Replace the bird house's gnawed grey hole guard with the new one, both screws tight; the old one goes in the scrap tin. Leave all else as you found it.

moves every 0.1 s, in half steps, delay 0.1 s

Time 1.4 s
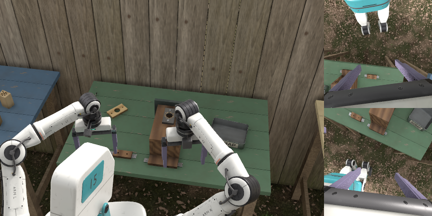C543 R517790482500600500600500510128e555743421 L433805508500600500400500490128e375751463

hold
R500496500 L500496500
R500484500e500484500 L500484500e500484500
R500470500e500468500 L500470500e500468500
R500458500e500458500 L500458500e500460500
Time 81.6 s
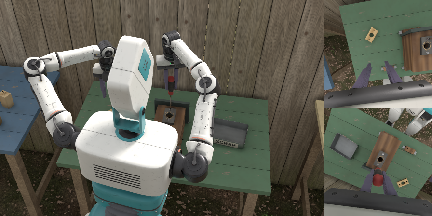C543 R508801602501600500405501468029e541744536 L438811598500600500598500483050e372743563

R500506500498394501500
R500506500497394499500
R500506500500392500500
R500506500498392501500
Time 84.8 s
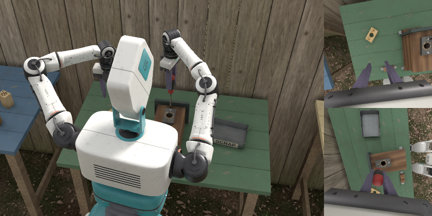C543 R508799602501600500435500424029e540743536 L438811598500600500598500483050e372743563

R500500500501604502500
R498500501501604502500
R500500500500604500500
R500498500500604500500
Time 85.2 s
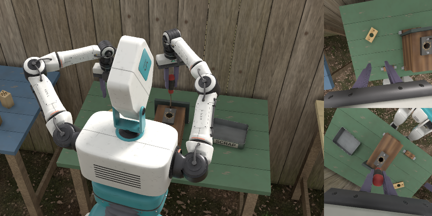C543 R508799602500600500400500493029e539742535 L438811598500600500598500483050e372743563

R500498500502604499500
R499500498502604499500
R500500500500604500500
R500500500500604500500e491488497
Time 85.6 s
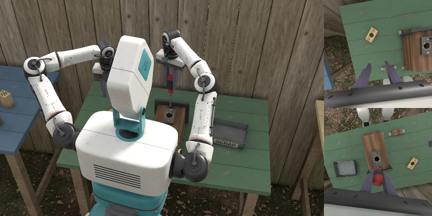C543 R508799602500600500425500567029e539740535 L438811598500600500598500483050e372743563

R500500500500604500500
R500498500500604500500
R500500500501598502500
R500512500500560500500
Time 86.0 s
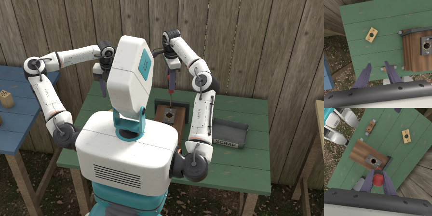C543 R508799602500600500494500600029e538738534 L438811598500600500598500483050e372743563

R502520499500514500500
R500516500500460500500
R500506500500416500500
R500506500500398500500
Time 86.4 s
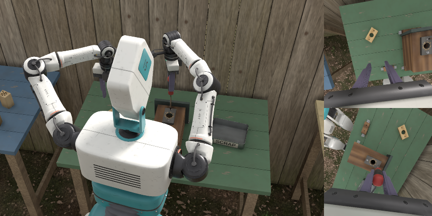C543 R508801602500600500471500596029e539739534 L438811598500600500598500483050e372743563

R500506500498394501500
R500506500497394499500
R500506500499394498500
R500506500500394500500
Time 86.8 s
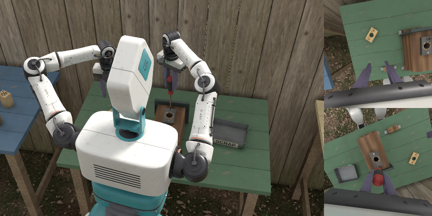C543 R508801602501600500411501546029e540742535 L438811598500600500598500483050e372743563

R500506500498394501500
R500506500498394501500e501506502
R500506500498392501500
R500506500498392501500
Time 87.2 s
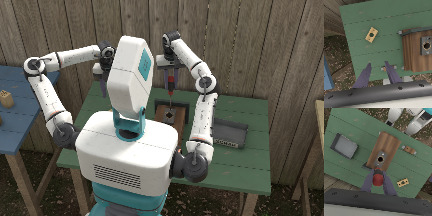C543 R508801602501600500405500468029e540743535 L438811598500600500598500483050e372743563

R500506500498394501500
R500506500498394501500
R500506500500394500500
R500506500500394500500
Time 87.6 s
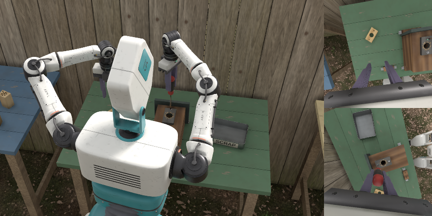C543 R508801602501600500457501410029e541745536 L438811598500600500598500483050e372743563

R500506500498394501500
R500506500497394499500
R500506500497394499500
R500506500498394501500
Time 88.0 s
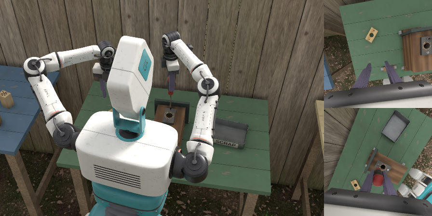C543 R508801602501600500534500406029e541747537 L438811598500600500598500483050e372743563

R500506500498394501500
R500506500498394501500
R500506500500394500500
R500506500500394500500
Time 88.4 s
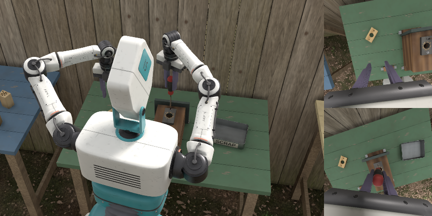C543 R508801602500600501591500459029e542748537 L438811598500600500598500483050e372743563

R500506500497400499500e498502501
R500506500497438499500
R500506500500478500500
hold
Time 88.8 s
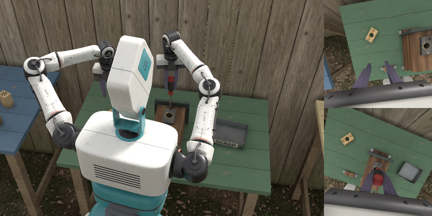C543 R508801602500600501600500505029e542748537 L438811598500600500598500483050e372743563

hold
R500494500
R500484500499506498500
R500484500500542500500
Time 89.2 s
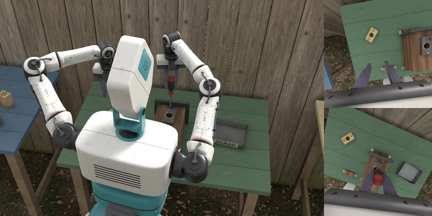C543 R508799602500600500600499503029e542748537 L438811598500600500598500483050e372743563

R498492501500584500500
R500498500500602500500
R500500500501604502500
R500500500503604501500
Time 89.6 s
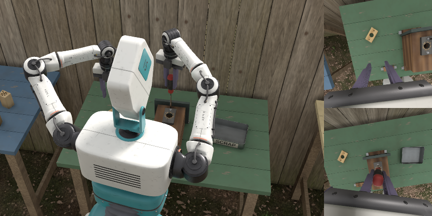C543 R508798602501600500584499446029e541747537 L438811598500600500598500483050e372743563

R500500500500604500500 L500500500
R500500500500604500500
R500500500500604500500
R502498499502604499500
